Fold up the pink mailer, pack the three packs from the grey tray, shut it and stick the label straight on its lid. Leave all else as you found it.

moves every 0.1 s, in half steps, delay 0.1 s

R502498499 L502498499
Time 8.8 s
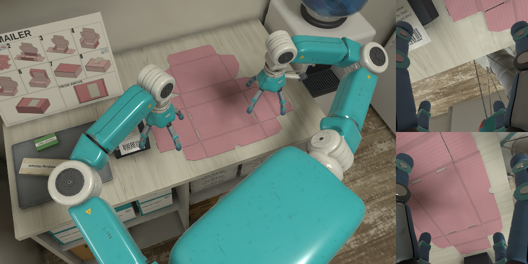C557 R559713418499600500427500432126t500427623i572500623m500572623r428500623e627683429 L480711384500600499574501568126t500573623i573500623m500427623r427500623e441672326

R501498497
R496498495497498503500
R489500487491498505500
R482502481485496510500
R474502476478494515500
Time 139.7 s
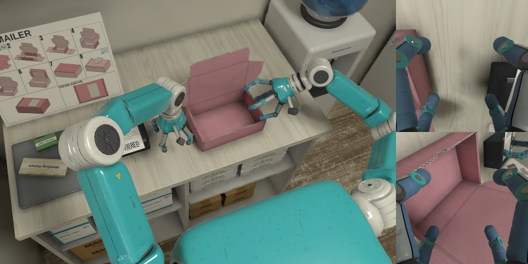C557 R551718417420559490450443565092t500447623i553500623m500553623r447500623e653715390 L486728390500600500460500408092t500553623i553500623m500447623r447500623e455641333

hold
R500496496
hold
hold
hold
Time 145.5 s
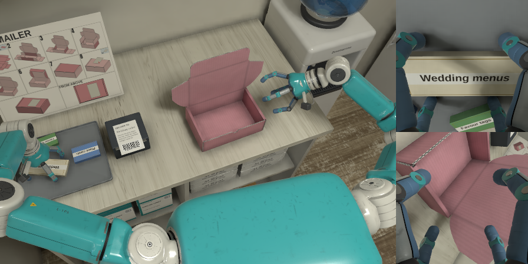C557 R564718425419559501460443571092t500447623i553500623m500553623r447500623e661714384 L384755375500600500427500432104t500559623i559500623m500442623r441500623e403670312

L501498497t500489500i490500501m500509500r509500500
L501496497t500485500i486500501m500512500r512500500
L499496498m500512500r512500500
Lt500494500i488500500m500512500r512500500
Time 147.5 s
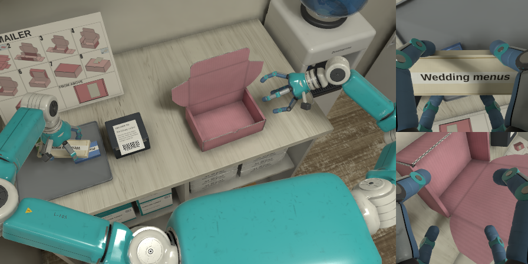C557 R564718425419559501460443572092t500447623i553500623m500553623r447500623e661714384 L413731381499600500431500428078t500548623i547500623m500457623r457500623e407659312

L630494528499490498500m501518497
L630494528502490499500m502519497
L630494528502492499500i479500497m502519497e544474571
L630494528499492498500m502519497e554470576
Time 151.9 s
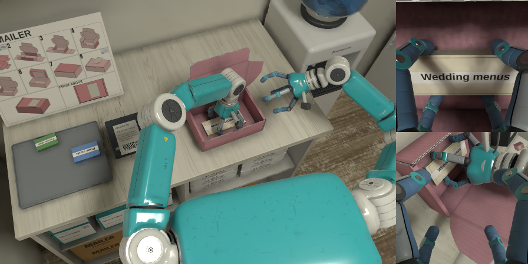C557 R564718425419559501460443572092t500447623i553500623m500553623r447500623e661715384 L530754422500600500463500407082t500550623i549500624m500455623r456500623e483674373

Lt500507500i507500500m500489500r488500500
Lt500510500i512500500m500486500r485500500
Lt500505500i508500500m500490500r489500500
Li503500500
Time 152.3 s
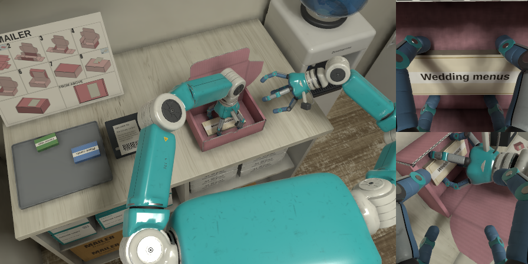C557 R564718425419559501460443572092t500447623i553500623m500553623r447500623e661715384 L530754422500600500463500407102t500559623i558500624m500443624r444500624e483674373

hold
hold
hold
hold
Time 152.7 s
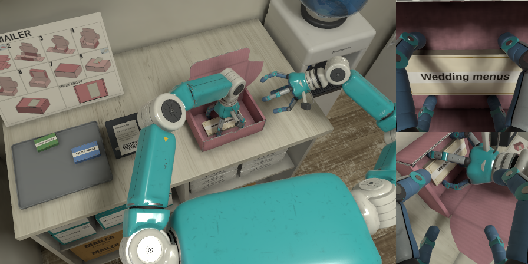C557 R564718425419559501460443572092t500447623i553500623m500553623r447500623e661715384 L530754422500600500463500407104t500558623i559500624m500441624r441500624e483674373

hold
hold
hold
L499480498
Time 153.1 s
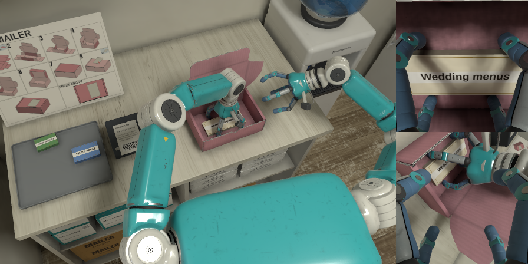C557 R564718425419559501460443572092t500447623i553500623m500553623r447500623e661715384 L530754422500600500463500407104t500558623i559500624m500441624r441500624e483674373

L501446497
L501422497
L499416498
L476428488e474450486
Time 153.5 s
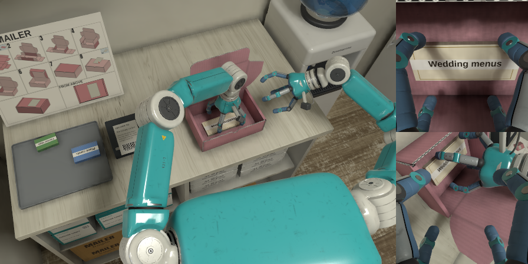C557 R564718425419559501460443572092t500447623i553500623m500553623r447500623e661715384 L530743421500600500463500407104t500558623i559500624m500441624r441500624e481667371

L437450470e433442480
L403468453e398444472
L385480445500502500500e385450462
L379484441e386458453
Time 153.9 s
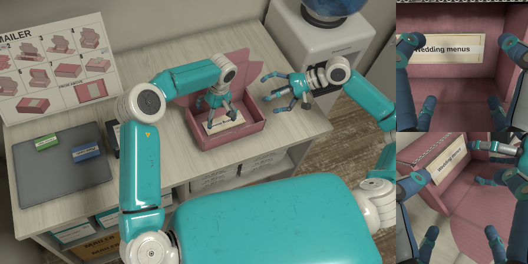C557 R564718425419559501460443572092t500447623i553500623m500553623r447500623e661714384 L515733414500600500463500407104t500558623i559500624m500441624r441500624e462655365

L379484441e389466443
L379482441e393474436
L378484441e399482429
L377488452501502502500e406492426
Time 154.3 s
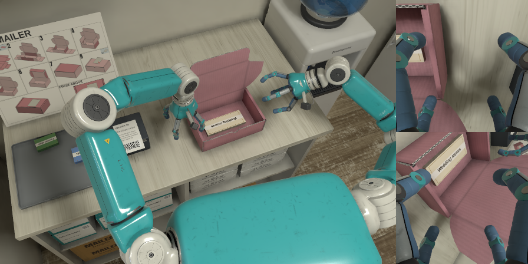C557 R564718425419559501460443572092t500447623i553500623m500553623r447500623e661715384 L488730401500600500462500408104t500558623i559500624m500441624r441500624e438649351

L373496469e416506431
L367502482e425516436
L365504489498502501500e434522439
L364506491e445524444
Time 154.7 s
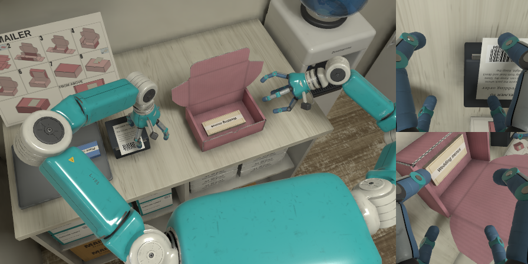C557 R564718425419559501460443572092t500447623i553500623m500553623r447500623e661714384 L460730395500600501461501408104t500558623i559500624m500441624r441500624e421651336

L367506492e452526447
L374512490e460526455
L387524485e466526461
L401532480e473526467
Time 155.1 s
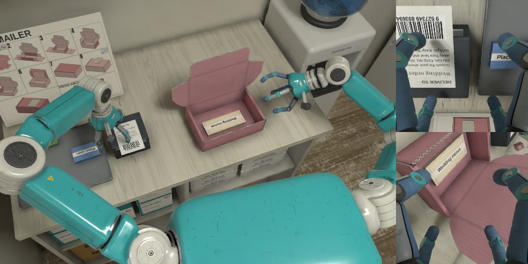C557 R564717425419559501460443572092t500447623i553500623m500553623r447500623e661714384 L432733393501600500460500408104t500558623i559500624m500441624r441500624e412657325

L408538477e477526472
L432530483
L469514490
L495500498
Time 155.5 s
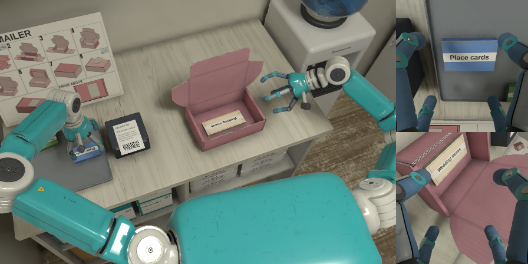C557 R564718425419559501460443571092t500447623i553500623m500553623r447500623e661714384 L415741389501600500460500408104t500558623i559500624m500441624r441500624e409661321

hold
hold
hold
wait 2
L502498499
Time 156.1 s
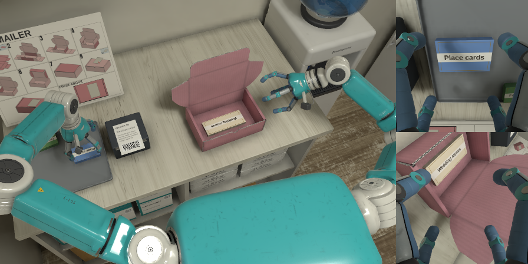C557 R564718425419559501460443572092t500447623i553500623m500553623r447500623e661714384 L415740389500600500460500408104t500558623i559500624m500441624r441500624e409661321

hold
L501498497
hold
L499502498
L499530498
L499556498500498500500
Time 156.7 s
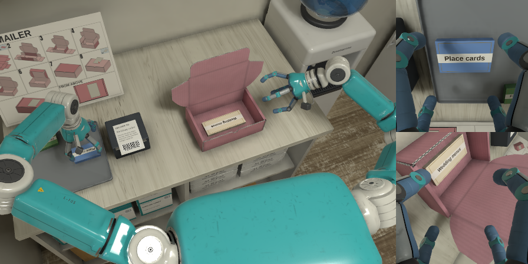C557 R565718425419559501460443572092t500447623i553500623m500553623r447500623e661714384 L415743389500600500460500408104t500558623i559500624m500441624r441500624e408662322

L499552498
L499534498
L501524497
L501520497
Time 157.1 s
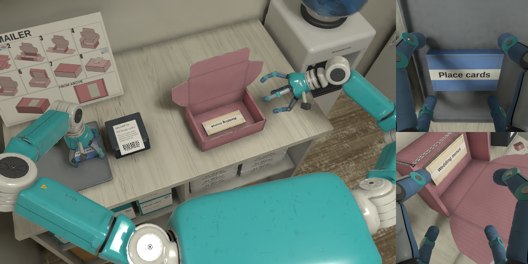C557 R564718425419559501460443572092t500447623i553500623m500553623r447500623e661714384 L415753389500600500461500408104t500558623i559500624m500441624r441500624e408666324

L500512500
hold
Li499500500
hold
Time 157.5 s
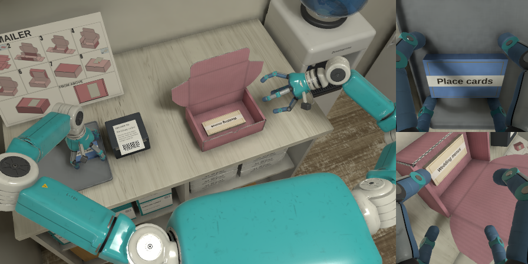C557 R564718425419559501460443572092t500447623i553500623m500553623r447500623e661714384 L415754389500600500461500408104t500558623i559500624m500441624r441500623e408667325

Lt500493500i497500500m500503500r503500500
L501498497t500488500i489500500m500511500r511500500
L499496498
Lt500492500i489500500m500511500r511500500
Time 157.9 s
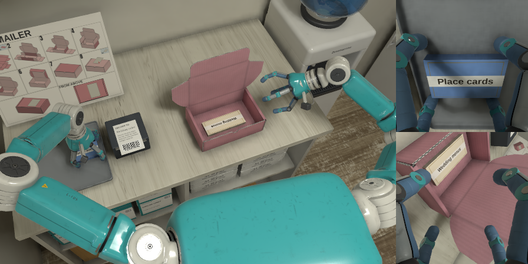C557 R564718425419559501460443572092t500447623i553500623m500553623r447500623e661714384 L415754388500600500461500408087t500549623i552500623m500449624r448500623e408667325

Li488500500m500511500r511500500
Lt500497500i488500500m500511500r511500500
Lt500505500i497500500m500503500r503500500
Lt500498500i490500499m500509499r509500499
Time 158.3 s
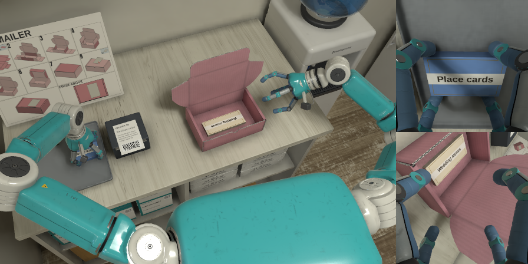C557 R564718425419559501460443572092t500447623i553500623m500553623r447500623e661714384 L415754389500600500461500408079t500548623i547500623m500455624r455500624e408667325

Lt500491499i482500497m500517496r517500497
Lt500488499i480501497m500518496r518501497
L502492499i480501497r516501497
L502470499i480501497r515501497e504484494
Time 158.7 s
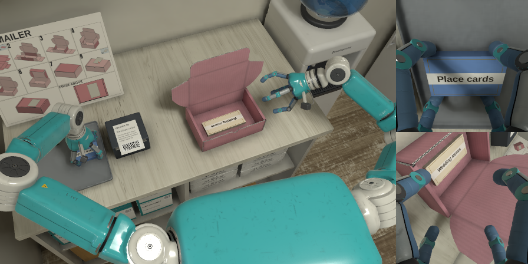C557 R564718425419559501460443572092t500447623i553500623m500553623r447500623e661714384 L415754389500600500461500408077t500547623i546500623m500457623r457500623e408666325

L504442499i480501497r515501497
L515418501i480502497m501517497r515502497
L531410503i480502497m501517497r515502498
L558420506i480502497m501517497r515502498
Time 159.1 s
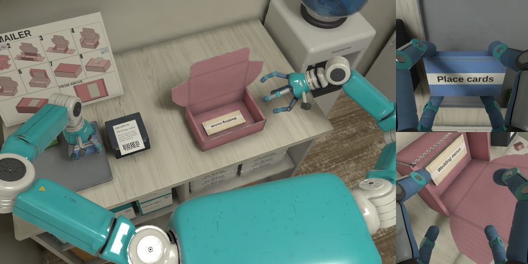C557 R564717425419559501460443571092t500447623i553500623m500553623r447500623e661715384 L418739389500600500461500408077t500547623i546500623m500457623r457500623e409661321

L582438508i480502497m501517497r515502498e521466516
L604464510i480503497m501517497r515503497e529466532
L622484512500498500500i480503497m501517497r515503497
L630492511i480503497m501517497r515503497
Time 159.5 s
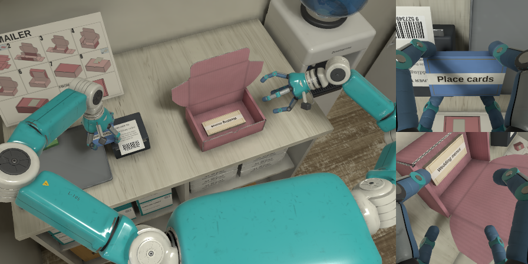C557 R564718425419559501460443572092t500447623i553500623m500553623r447500623e661714384 L440730392500600500462500408077t500547623i546500623m500457623r457500623e415654328

L630494511i480503497m502517497r515503498e548478559
L628494512i480504497m502517497r515504498e557478562
L628492512i480504497m502517497r515504498e564480563
L625494519i480504496m502517497r515504497e570488566
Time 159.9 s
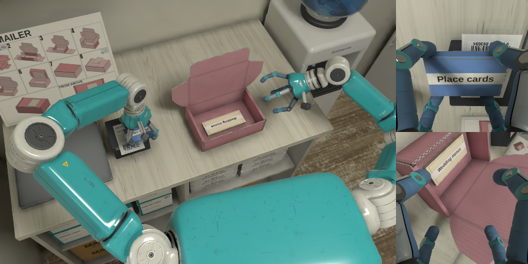C557 R564718425419559501460443572092t500447623i553500623m500553623r447500623e661715384 L468730395499600500462500407077t500547623i546500623m500457623r457500623e427649341

L619498528i480504496m502517497r515504497e578494567
L614502536499500498500i480504496m502516497r515504497e583504567
L611504544i480505497m502516497r515505498e588510563
L607506547i480505497m502516498r514505498e590518558
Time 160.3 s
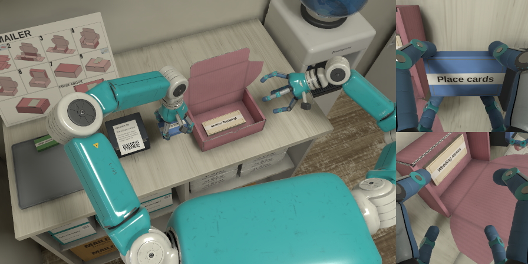C557 R564718425419559501460443572092t500447623i553500623m500553623r447500623e661714384 L493730403500600500462499407077t500547623i546500623m500457623r457500623e446650356

L607506547t500489499i480505497m502516498r514505498e592524551
L607504547i480505497m502516498r514505498e596530545
L607504547502498499500i480505497m502516498r514505498e600534539
L607506545i480505497m503516498r514505498e604542533
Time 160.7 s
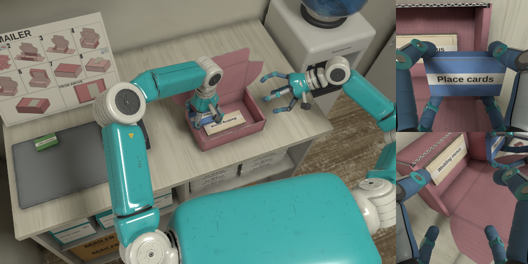C557 R564718425419559501460443572092t500447623i553500623m500553623r447500623e661714384 L517732415499600500463500407077t500547623i546500623m500457623r457500623e467656367

L599504542i480505497m503516498r514505498e601544524
L561502526499500498500i480505497m503516498r514505498e566530511
L521498509i480505497m503515498r514505498e522510502
L499496498502500499500i480505497m503515498r514506498
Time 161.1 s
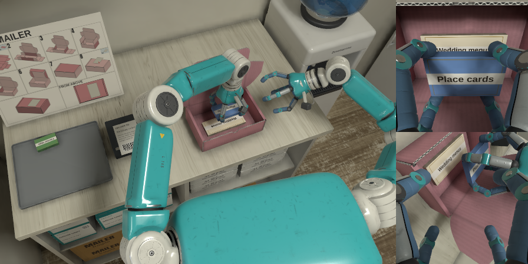C557 R565718425419559501460443572092t500447623i553500623m500553623r447500623e661714384 L531733421500600499463499407077t500547623i546500623m500457623r457500623e482663370

Lt500489499i480506497m503515498r514506498
Li480506497m503515498r514506498
L500502500i479506497m503515498r514506498
L499524503t500488499i479506497m503515498r514506498
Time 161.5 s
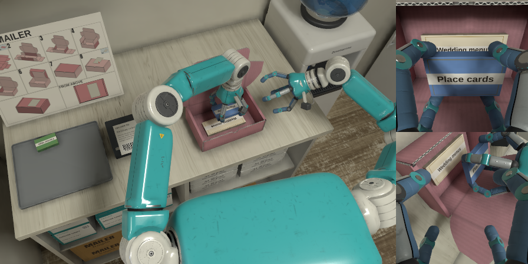C557 R564718425419559501460443572092t500447623i553500623m500553623r447500623e661714384 L530733421500600500463500407077t500547623i546500623m500457623r457500623e482662370

L500550504i479506497m503515498r514506498
L501564504i479506497m503514498r514506498
L501564502i479506497m503514498r514506498
L499550498i479506497m503514498r514506498
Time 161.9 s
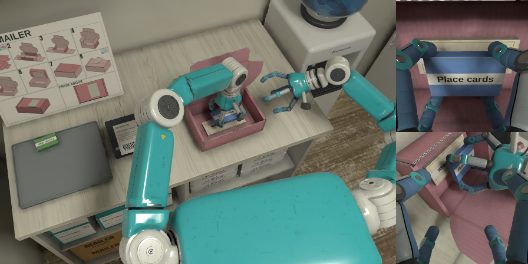C557 R564718425419559501460443572092t500447623i553500623m500553623r447500623e661714384 L531747422500600500463500407077t500546623i545500623m500456623r457500623e482671372

L499532498i479506497m503514498r514506498
L501514497i479506496m503514498r514507498
Li479507496m503514498r514507498
Li479507496m503514498r514507498
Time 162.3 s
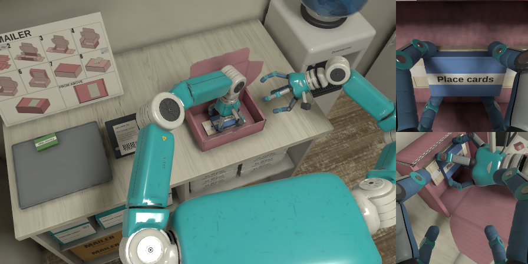C557 R564718425419559501460443572092t500447623i553500623m500553623r447500623e661714384 L530751422500600500463500407077t500546623i545500623m500456623r457500623e482673373

Li479507496m503514498r514507498
Lt500491499i484505498m503510499r510505499
Lt500497500i494502500m501504500r504502500
Lt500501500i501500500m500499500r499500500
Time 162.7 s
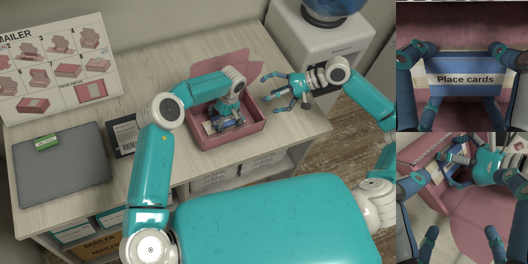C557 R564718425419559501460443572092t500447623i553500623m500553623r447500623e661714384 L530751422500600500463500407077t500547623i546500623m500456623r456500623e482673373

Lt500502500i502500500m500498500r498500500
Lt500503500i503500500m500497500r497500500
Lt500504500i504500500m500496500r496500500
Lt500509500i509500500m500489500r488500500
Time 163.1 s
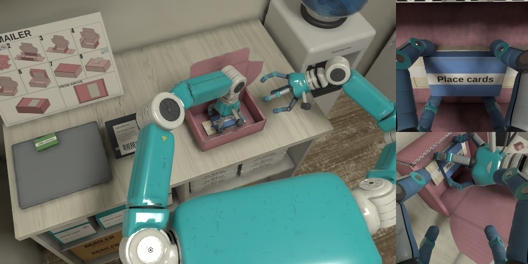C557 R564718425419559501460443572092t500447623i553500623m500553623r447500623e661714384 L530751422500600500463500407084t500550623i549500623m500453624r453500623e482673373

Lt500506500i507500500r490500500
Lm500494500r493500500
Li501500500r498500500
hold
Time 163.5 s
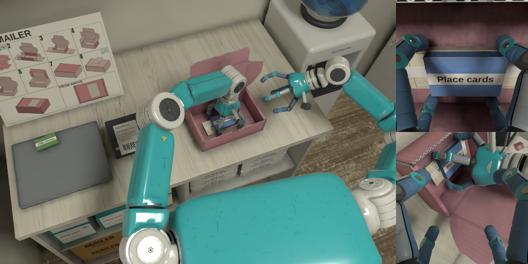C557 R564718425419559501460443572092t500447623i553500623m500553623r447500623e661714384 L530751422500600500463500407098t500556623i556500623m500444624r444500624e482673373

hold
hold
hold
L500492500
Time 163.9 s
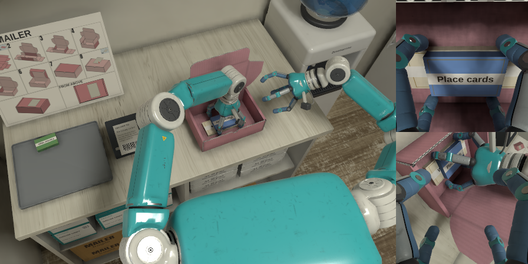C557 R564718425419559501460443572092t500447623i553500623m500553623r447500623e661714384 L530751422500600500463500407098t500556623i556500623m500444624r444500624e482673373

L499462498e502474495
L499430496
L489420493
L473430485500498500500
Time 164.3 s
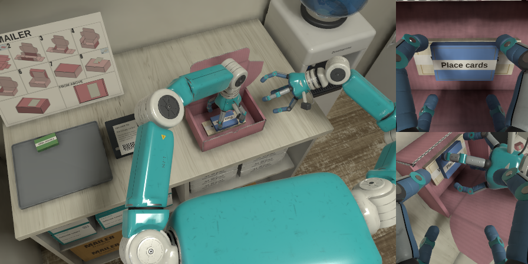C557 R565718425419559501460443572092t500447623i553500623m500553623r447500623e661714384 L529740421500600500463500407098t500556623i556500623m500444624r444500624e481666371

L432452468500496500500
L396472449500494500500e396442468
L378482441500494500500e386446457
L377484439500494500500e387456449
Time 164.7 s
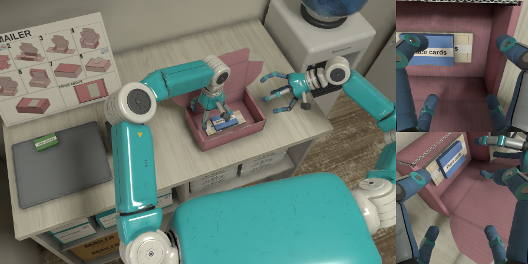C557 R564718425419559501460443572092t500447623i553500623m500553623r447500623e661715384 L510733412500600501466501406098t500556623i556500623m500444624r444500624e460654364

L378484441500494500500e392464440
L377486439498492501500
L376484444498492501500
L374488453496494501500
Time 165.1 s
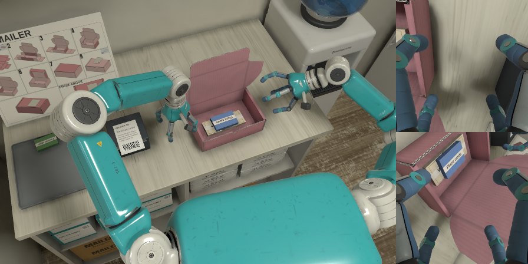C557 R564718425419559501460443572092t500447623i553500623m500553623r447500623e661715384 L483730399501600501472501404098t500556623i556500623m500444624r444500624e437648349

L368494468495494504500e424506434
L365500482494494502500e438510442
L365500489493496503500
L364502489493496503500
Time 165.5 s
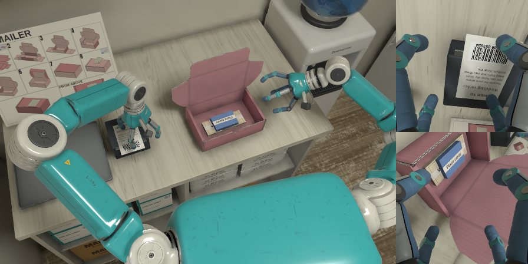C557 R564718425419559501460443571092t500447623i553500623m500553623r447500623e661714384 L454730394500600496475496403098t500556623i556500623m500444624r444500624e422651336

L364502489493494503500
L364500489493494503500e469520463
L364500489494496502500e476516471
L365500489494496502500e480520480
